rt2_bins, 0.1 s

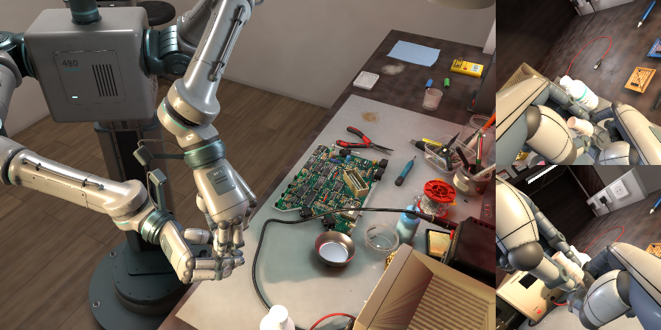R 613 319 112, 3 97 -22, 100 -3 0, 0, tips 15 40 119, 23 58 122, 8 51 121, -8 29 63, -18 31 56. L 608 296 153, 0 -1 -100, -86 -51 0, 14, tips 12 -33 121, 25 -62 123, 7 -61 123, -8 -28 65, -17 -31 57. Camera 1054 307 694, -76 6 -65, 7 100 0

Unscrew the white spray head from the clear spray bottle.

0 128 128 128 128 128 128 255 128 128 128 128 128 128 128 128 128 128 128 128 128 128 128 128 128 128 128 128 143 255 128 128 128 128 128 128 128 128 128 128 128 128 128 128 128
